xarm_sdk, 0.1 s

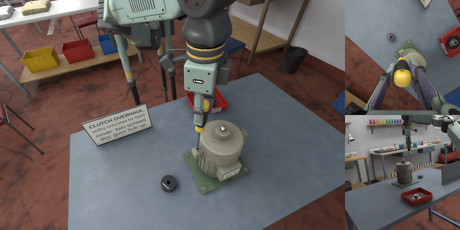R 827 6 330, 0 0 -100, -78 63 0, 31. Base. Camera 1074 -124 628, -66 16 -74, 32 95 -8
arm.set_servo_cartesian([827.1, 5.6, 330.0, -180.0, 0.0, -128.8])
arm.set_gripper_position(220)
base.move(0.0, 0.0, 0.0)

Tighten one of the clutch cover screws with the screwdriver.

arm.set_servo_cartesian([826.5, 5.3, 335.0, -180.0, 0.0, -124.9])
arm.set_gripper_position(154)
